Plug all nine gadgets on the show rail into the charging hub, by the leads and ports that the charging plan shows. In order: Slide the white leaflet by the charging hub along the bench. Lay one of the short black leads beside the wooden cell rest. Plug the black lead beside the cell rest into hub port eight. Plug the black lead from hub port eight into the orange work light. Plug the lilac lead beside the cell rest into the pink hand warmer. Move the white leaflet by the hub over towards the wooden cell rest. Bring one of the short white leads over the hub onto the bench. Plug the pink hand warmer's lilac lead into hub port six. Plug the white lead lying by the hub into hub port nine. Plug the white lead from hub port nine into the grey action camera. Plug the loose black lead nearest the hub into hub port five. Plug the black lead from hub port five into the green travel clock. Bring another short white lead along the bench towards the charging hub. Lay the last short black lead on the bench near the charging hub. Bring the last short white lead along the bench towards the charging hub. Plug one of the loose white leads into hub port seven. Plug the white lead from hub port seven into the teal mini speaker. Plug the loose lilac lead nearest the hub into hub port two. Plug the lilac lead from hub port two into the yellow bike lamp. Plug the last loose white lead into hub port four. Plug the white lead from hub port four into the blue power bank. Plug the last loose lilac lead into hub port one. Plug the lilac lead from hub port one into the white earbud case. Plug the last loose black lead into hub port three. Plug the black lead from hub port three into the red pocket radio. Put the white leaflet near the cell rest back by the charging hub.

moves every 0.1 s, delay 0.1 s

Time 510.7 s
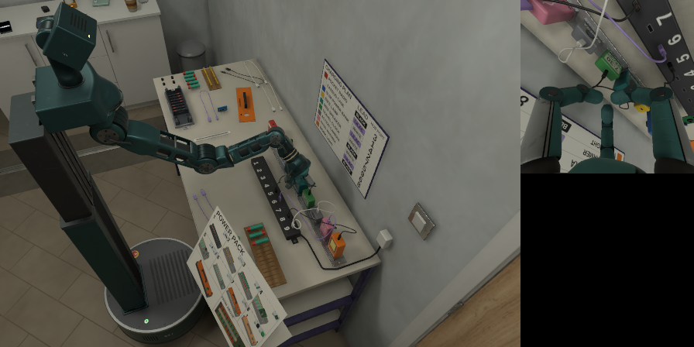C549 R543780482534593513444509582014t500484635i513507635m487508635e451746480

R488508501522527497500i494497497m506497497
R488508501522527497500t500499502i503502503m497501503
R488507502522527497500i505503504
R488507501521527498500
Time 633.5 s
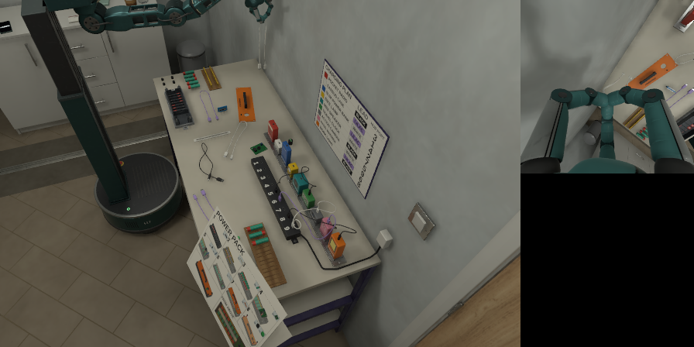C549 R504711662537592510414538466000t500495636i507504636m493504636e409695644

hold
hold
R499500501
R497499501500499499500
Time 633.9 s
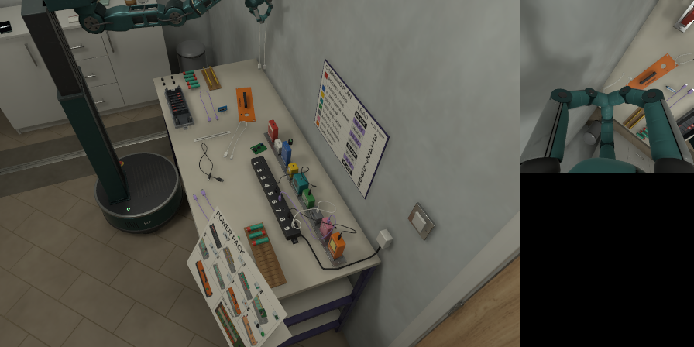C549 R504711662537592510414538466000t500495636i507504636m493504636e409695644

R494499501500497499500
R491499500500495500500
R487498501499493500500
R483498501499491499500
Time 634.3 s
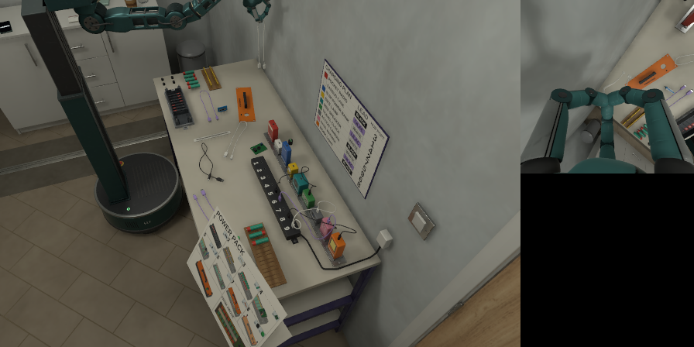C549 R501711662537592512416538462000t500495636i507504636m493504636e409699643

R478498502500488498500
R474498502500486497500
R468498502499484496500
R463498503498482495500
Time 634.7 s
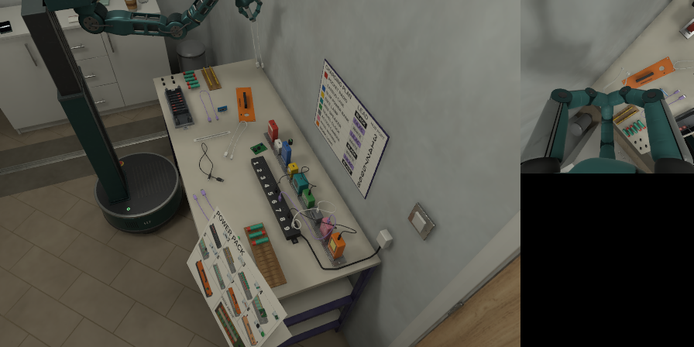C549 R491710663538591517426542448000t500495636i507504636m493504636e409709641

R458499503498479493500
R455499504498477492500
R453499504498477490500
R451499504498476489500
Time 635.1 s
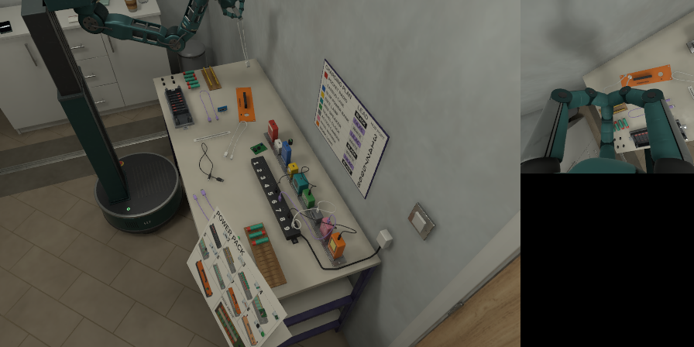C549 R474709665542587526450547427000t500495636i507504636m493504636e406722637

R449501504497475487500
R448502504497475486500
R448502504497476486500
R450502504497477486500
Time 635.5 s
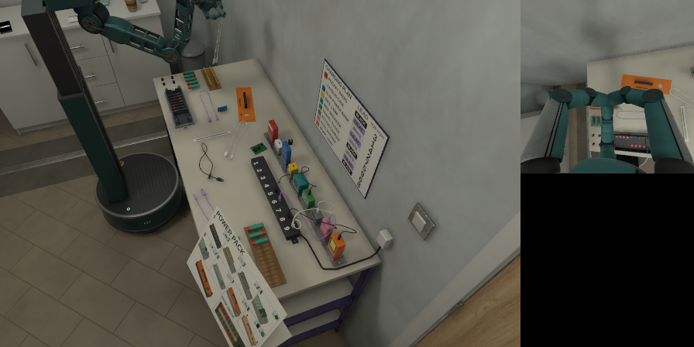C549 R453709667549579538487550414000t500495636i507504636m493504636e401734632

R453503504497478486500
R458504503498480487500
R464503503498483489500
R469503503499485491500m521488479
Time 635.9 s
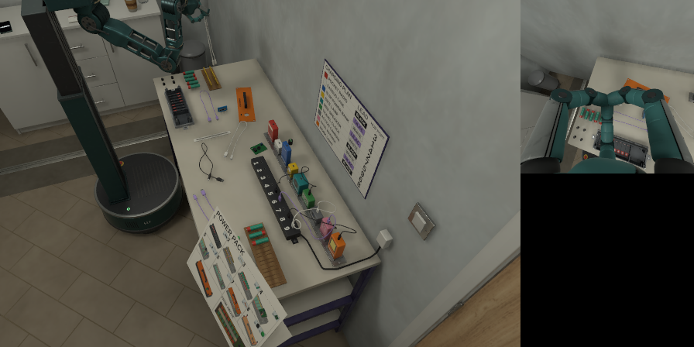C549 R434710669552570550523545414000t500495636i507504636m493504636e396742627

R475502503499488492500
R480502502499490494500
R486501501499493496500
R490501501499495497500
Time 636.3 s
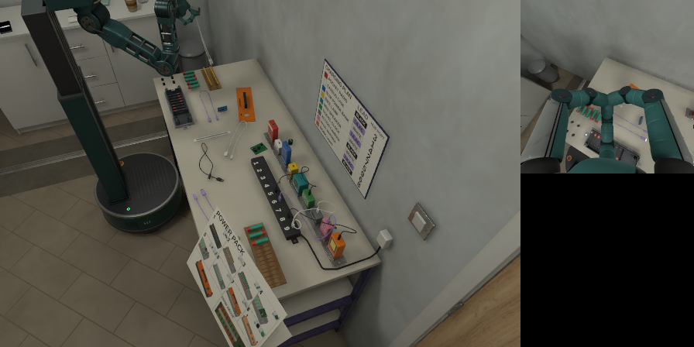C549 R424711670551565557541539418000t500495636i507504636m493504636e393746624

R495500501
hold
hold
R500500500
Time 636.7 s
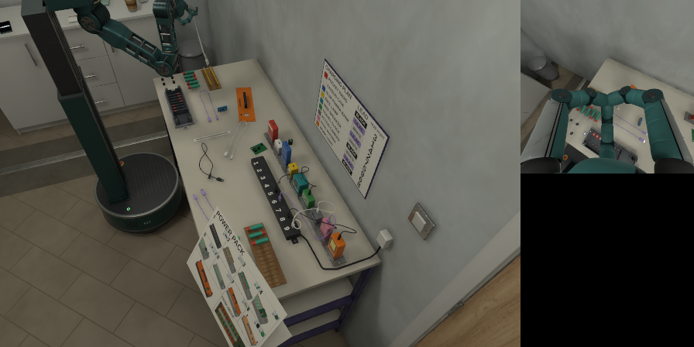C549 R422711670551564558544538419000t500495636i507504636m493504636e393746624

hold
hold
hold
R501500499
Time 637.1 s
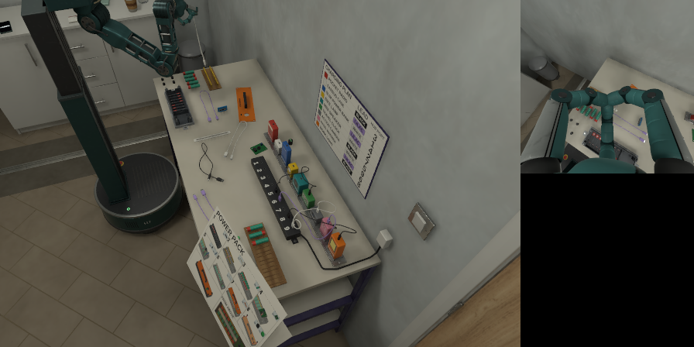C549 R422711670550564558544538419000t500495636i507504636m493504636e393746624

B500500501
B500500502
B500500504
R500500499 B499500504
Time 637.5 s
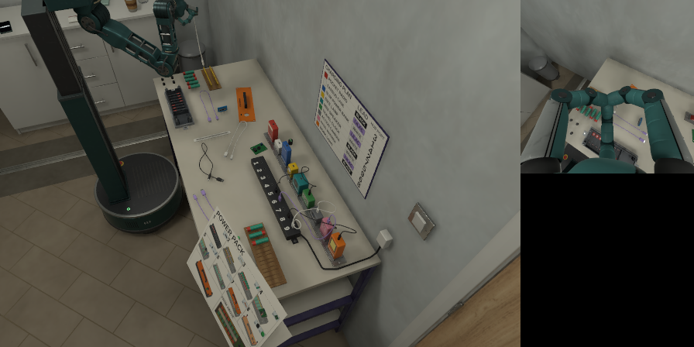C549 R423711670550564558545538419000t500495636i507504636m493504636e393746624

R501500499500501500500 B499500505
R501500498 B499500505
R501499497 B500500506
R503500496500501500500 B500500506
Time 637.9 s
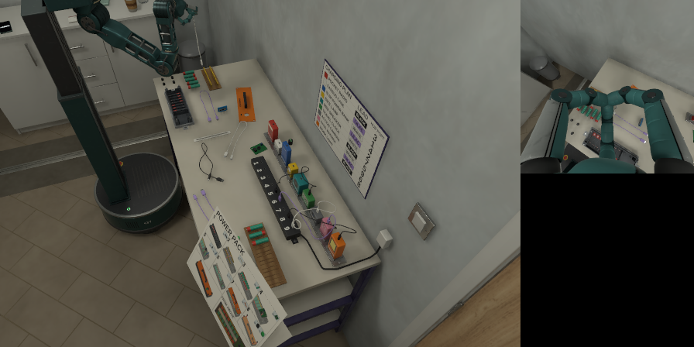C549 R422711671550564558545538419000t500495636i507504636m493504636e393746625

R503500496 B499500507
R503500496500501500500 B499500507
R502499495500502500500 B499500508
R502500494 B499500508
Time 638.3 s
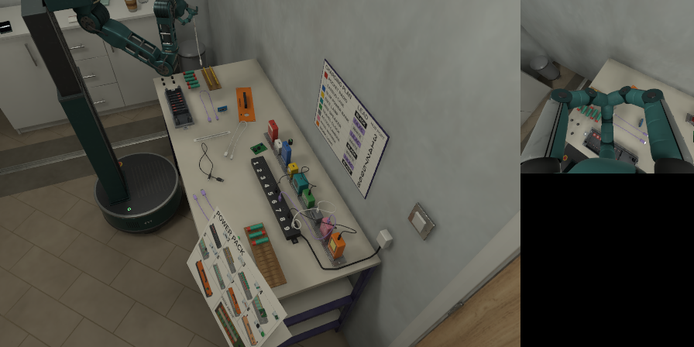C549 R422711672550564558545538419000t500495636i507504636m493504636e392746625

R503500494500502500500 B499500509
R504500494 B499500510
R504500494500502500500 B499500511
R504500493500502500500 B499500511
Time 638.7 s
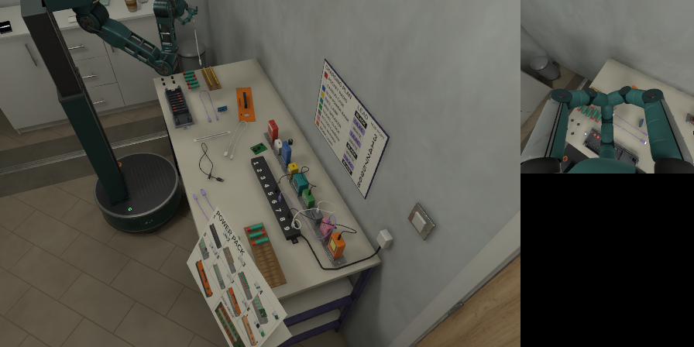C549 R422711672549564559546538420000t500495636i507504636m493504636e392746625

R504500492500502500500 B499500511
R504500492500502500500 B498500512
R504500492500502500500 B498500513
R505500491500502500500 B498500514
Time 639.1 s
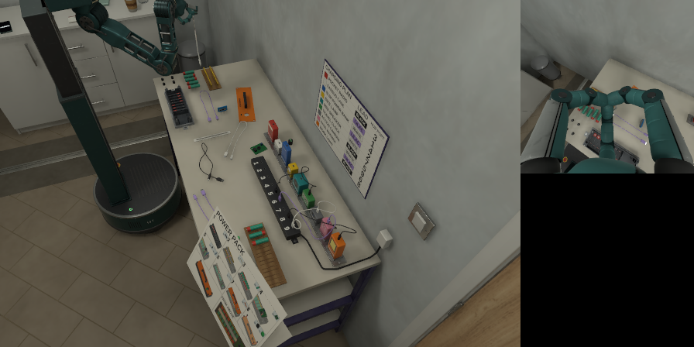C549 R422711672549564559546538420000t500495636i507504636m493504636e391746626

R505500490500503500500 B499500514
R506500490500503500500 B499500515
R506500490500503500500 B498500515
R506500490500503500500 B498500516
